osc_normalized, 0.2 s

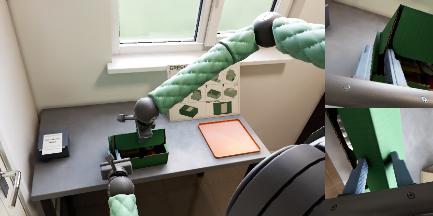R 741 66 162, 36 -10 -93, 90 -24 37, 39. L 738 188 111, 94 -25 -21, -24 -97 4, 21. Base. Camera 60 447 926, 64 -45 -62, -51 -85 9

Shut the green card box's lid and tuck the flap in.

[-0.034, 0.013, -0.041, -0.029, -0.107, 0.002, 0.31, 0.006, 0.159, 0.063, -0.193, 0.039, 0.065, 0.63, 0.000, 0.000, 0.000]
